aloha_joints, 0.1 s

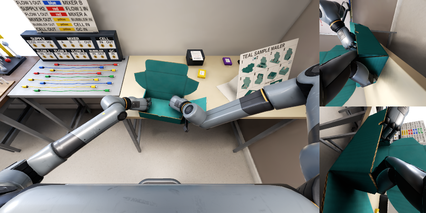R joints 78 55 -124 111 -18 -49 73, 548 -112 896, 61 -34 -72, 50 86 1, 0, tips 18 34 123, 24 48 124, 6 48 124, -13 47 121. L joints 12 44 -40 111 51 -34 -72, 555 94 887, 71 -9 -70, 12 99 0, 7, tips 18 -37 122, 25 -60 123, 6 -61 124, -14 -62 120. Torso joints 739. Base. Head 0 55. Camera 120 -1 1483, 57 0 -82, 0 -100 0
[0.207, 0.764, -0.691, 1.946, 0.896, -0.596, -1.263, 0.07, 0.018, -0.037, 0.122, 0.025, -0.060, 0.123, 0.006, -0.061, 0.124, -0.014, -0.062, 0.120, 1.363, 0.956, -2.172, 1.932, -0.313, -0.857, 1.269, 0.00, 0.018, 0.034, 0.123, 0.024, 0.048, 0.124, 0.006, 0.048, 0.124, -0.013, 0.047, 0.121, 0.739, 0.000, 0.000, 0.000, 0.000, 0.962]

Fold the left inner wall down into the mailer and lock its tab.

[0.198, 0.765, -0.697, 1.932, 0.902, -0.559, -1.297, 0.00, 0.019, -0.048, 0.119, 0.025, -0.054, 0.121, 0.006, -0.056, 0.122, -0.014, -0.061, 0.119, 1.362, 0.952, -2.171, 1.925, -0.310, -0.850, 1.269, 0.00, 0.025, 0.066, 0.108, 0.021, 0.027, 0.113, 0.006, 0.040, 0.119, -0.013, 0.045, 0.120, 0.738, 0.000, 0.000, 0.000, 0.002, 0.961]
